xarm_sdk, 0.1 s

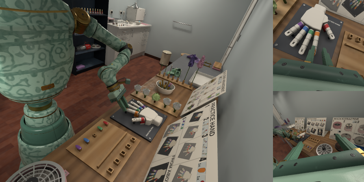R 368 -357 362, 69 70 -19, 72 -70 5, 110. L 446 256 64, 58 21 -79, 33 -95 -1, 24. Base. Camera 802 -255 572, -44 73 -53, 78 60 18
right.set_servo_cartesian([367.7, -357.2, 361.6, 165.3, -78.4, 60.2])
right.set_gripper_position(850)
left.set_servo_cartesian([445.7, 256.4, 64.3, -179.0, -37.9, 18.4])
left.set_gripper_position(186)
base.move(0.0, 0.0, 0.0)

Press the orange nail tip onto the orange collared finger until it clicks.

right.set_servo_cartesian([369.5, -356.2, 361.5, 165.8, -78.3, 59.8])
left.set_servo_cartesian([444.7, 256.8, 52.2, -179.3, -36.4, 18.6])
left.set_gripper_position(184)
base.move(0.1, -0.1, 0.0)
